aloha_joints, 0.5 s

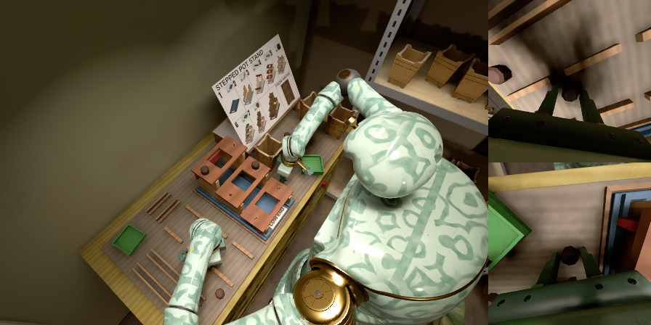R joints 97 41 -117 124 91 -80 103, 381 -161 827, 6 1 -100, -15 99 0, 40. L joints 72 58 -85 120 99 -98 -36, 401 252 829, -1 0 -100, 78 -62 0, 40. Torso joints 296. Base. Camera 148 371 1739, 37 -44 -82, -79 -61 -3
[1.256, 1.011, -1.483, 2.086, 1.726, -1.711, -0.632, 0.36, 1.689, 0.708, -2.040, 2.167, 1.585, -1.391, 1.801, 0.36, 0.296, 0.000, 0.000, 0.000]

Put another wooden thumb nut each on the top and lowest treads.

[1.255, 1.011, -1.483, 2.085, 1.725, -1.710, -0.633, 0.00, 1.689, 0.707, -2.041, 2.167, 1.586, -1.391, 1.802, 0.00, 0.296, 0.000, 0.000, 0.000]
